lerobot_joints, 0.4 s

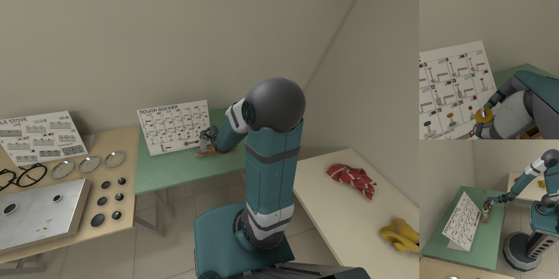R joints -8 17 141 -36 61, 549 104 185, 45 59 -67, 80 -60 1, 15, tips 15 25 124, 15 64 125, 6 45 63. Torso joints 691. Base. Head -10 50. Camera 16 159 778, 63 -11 -77, -17 -98 0
{"j1.pos": -7.8, "j2.pos": 16.9, "j3.pos": 141.1, "j4.pos": -36.0, "j5.pos": 61.3, "grip.pos": 15, "thumb_x.pos": 14.7, "thumb_y.pos": 24.9, "thumb_z.pos": 124.3, "index_x.pos": 15.2, "index_y.pos": 64.2, "index_z.pos": 125.4, "middle_x.pos": 6.4, "middle_y.pos": 44.9, "middle_z.pos": 63.1, "t1.pos": 690.7, "forward.pos": 0.0, "left.pos": 0.0, "turn_left.pos": 0.0, "pan.pos": -10.0, "tilt.pos": 50.1}

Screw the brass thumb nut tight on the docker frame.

{"j1.pos": -9.2, "j2.pos": 13.8, "j3.pos": 126.7, "j4.pos": -0.2, "j5.pos": 22.6, "grip.pos": 24, "thumb_x.pos": 13.8, "thumb_y.pos": 19.4, "thumb_z.pos": 124.3, "index_x.pos": 15.2, "index_y.pos": 69.2, "index_z.pos": 125.5, "middle_x.pos": 6.4, "middle_y.pos": 45.0, "middle_z.pos": 63.0, "t1.pos": 690.6, "forward.pos": -0.1, "left.pos": 0.0, "turn_left.pos": 0.0, "pan.pos": -10.0, "tilt.pos": 50.1}
